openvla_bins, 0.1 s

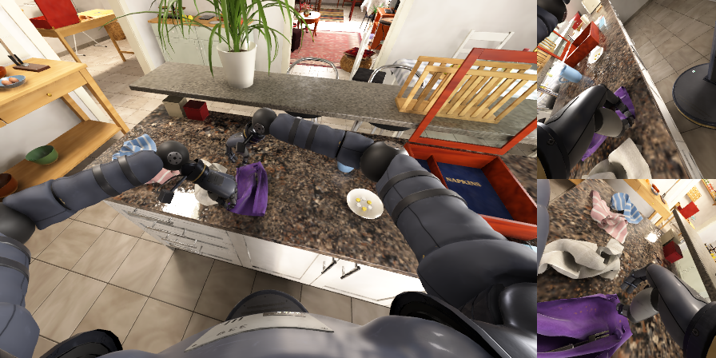R -111 -69 674, -1 61 79, -88 -38 28, 27, tips 15 26 124, 24 68 125, 6 68 125, -10 40 66, -21 39 60. L -130 85 575, 1 62 78, -99 -9 9, 0, tips 16 -41 123, 17 -54 124, 6 -45 63, -10 -43 56, -22 -42 51. Base. Head -6 52. Camera 546, 0 -62 -78

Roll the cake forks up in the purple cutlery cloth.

126 130 128 128 126 125 76 128 128 128 128 128 128 128 128 128 128 128 128 128 128 128 128 128 128 128 128 128 0 128 128 128 128 128 128 128 128 128 128 128 128 128 128 128 128 128 128 128 128
